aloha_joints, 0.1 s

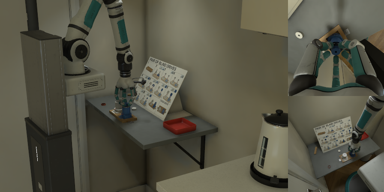R joints -10 26 142 -1 13 -165, 371 54 98, 0 0 -100, -100 9 0, 34, tips 0 -25 147, 24 -8 146, 15 20 147, -15 20 146, -24 -8 147. Torso joints 787. Base. Camera -678 -1673 792, 53 79 -31, 83 -56 -1
[-0.171, 0.447, 2.474, -0.013, 0.220, -2.873, 0.22, 0.000, -0.025, 0.147, 0.024, -0.008, 0.146, 0.015, 0.020, 0.147, -0.015, 0.020, 0.146, -0.024, -0.008, 0.147, 0.787, 0.000, 0.000, 0.000]

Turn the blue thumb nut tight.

[-0.171, 0.447, 2.474, -0.013, 0.220, -2.874, 0.22, 0.000, -0.025, 0.147, 0.024, -0.008, 0.147, 0.014, 0.020, 0.147, -0.015, 0.020, 0.146, -0.024, -0.008, 0.147, 0.787, 0.000, 0.000, 0.000]
